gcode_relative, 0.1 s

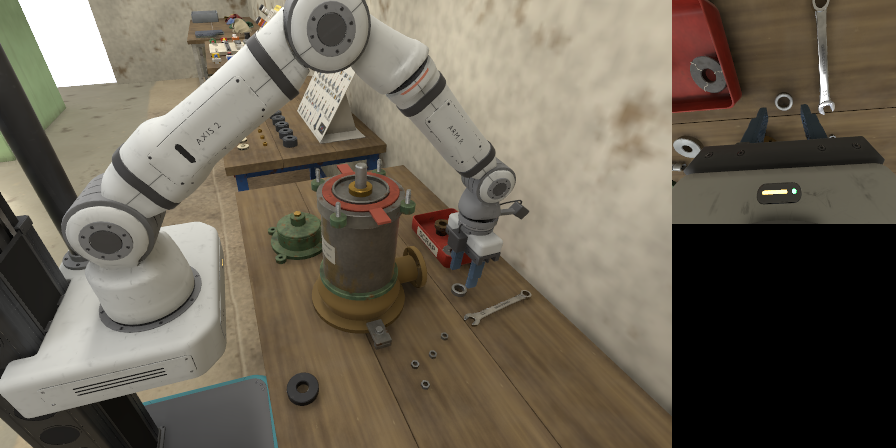R 657 -46 58, 0 0 -100, 4 -100 0, 47. Base. Camera 260 -515 582, 21 79 -58, 96 -26 -2

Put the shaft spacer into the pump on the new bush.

G91 G1 X0.0 Y0.0 Z-9.5
